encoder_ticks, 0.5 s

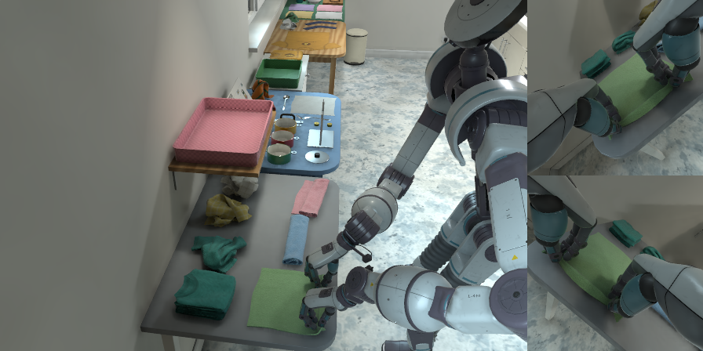R joints 30 5 -67 105 -16 -86 57, 442 225 762, 3 0 -100, 98 18 3, 0, tips 21 44 154, 30 64 155, 6 63 155. L joints 19 79 -52 121 7 -35 70, 440 385 762, 3 1 -100, -99 17 -2, 0, tips 22 -49 155, 29 -70 155, 5 -67 155. Torso joints 535. Base. Camera 456 1285 1892, 13 -82 -56, -99 -15 -1
2393,2109,1282,3248,1869,1068,2697,0,21,44,154,30,64,155,6,63,155,2261,2951,1452,3428,2129,1651,2843,0,22,-49,155,29,-70,155,5,-67,155,535,0,0,2048

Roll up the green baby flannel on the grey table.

2394,2109,1283,3246,1869,1068,2696,0,25,79,139,28,39,144,7,51,149,2260,2948,1452,3423,2126,1652,2844,0,26,-84,139,29,-47,146,6,-54,149,535,0,0,2048
